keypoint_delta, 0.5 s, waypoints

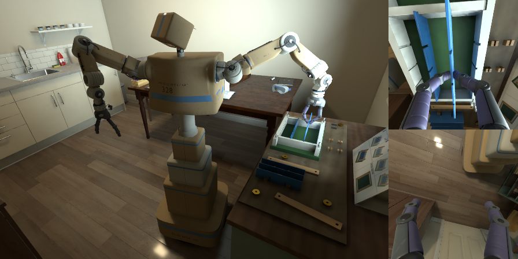R -519 565 1006, 0 100 0, 95 0 -30, 126, tips 0 -74 146, 0 74 147. L 619 578 1042, -8 99 -7, 84 3 -54, 0, tips 0 5 145, 0 -9 146. Base. Camera 713, -3 49 87, 100 6 0

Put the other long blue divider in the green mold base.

L499506501t500486492i500521489 B500500500
